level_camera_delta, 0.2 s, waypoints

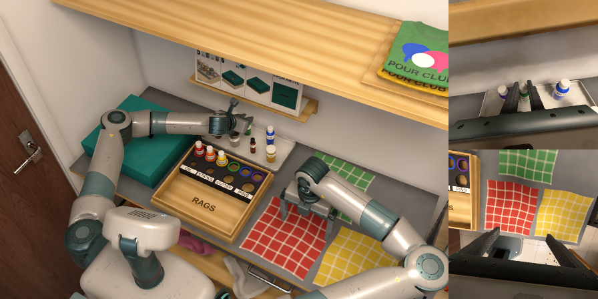R 161 1209 699, 0 100 0, 86 0 -51, 128. L 1 1313 1252, 40 61 68, 86 0 -51, 22. Base. Camera 1404, -5 77 64, 100 7 0

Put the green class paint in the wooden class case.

R500500500 L498498499500500501497 B500500500
